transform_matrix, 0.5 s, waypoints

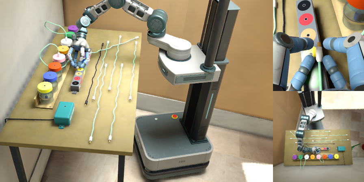R 655 -70 65, 23 72 -66, 34 -69 -64, 30, tips 0 -25 157, 25 0 157, 0 25 158, -24 0 157. Base. Camera 729 1456 1049, -22 -76 -61, -97 23 6
matrix: 0.910 0.344 0.231 0.655 0.079 -0.691 0.718 -0.070 0.407 -0.635 -0.656 0.065; gripper: 0.030; thumb: 0.000 -0.025 0.157; index: 0.025 0.000 0.157; middle: 0.000 0.025 0.158; ring: -0.024 0.000 0.157
base: 0.000 0.000 0.000

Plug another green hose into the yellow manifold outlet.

matrix: 0.910 0.344 0.231 0.655 0.079 -0.692 0.718 -0.070 0.407 -0.635 -0.657 0.061; gripper: 0.009; thumb: 0.000 -0.015 0.154; index: 0.011 0.000 0.153; middle: 0.000 0.010 0.153; ring: -0.010 0.000 0.153
